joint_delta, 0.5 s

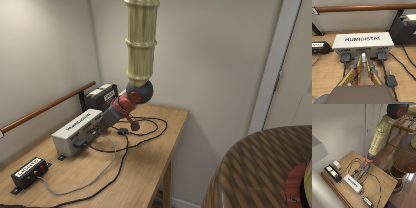R joints 62 43 36 90 -43 -37 9, 449 -526 66, 64 -31 -70, -42 -91 2, 14. Torso joints 417. Camera 244 62 470, -4 -89 -45, -100 5 -2

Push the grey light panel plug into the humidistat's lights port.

R487512490483502514514486
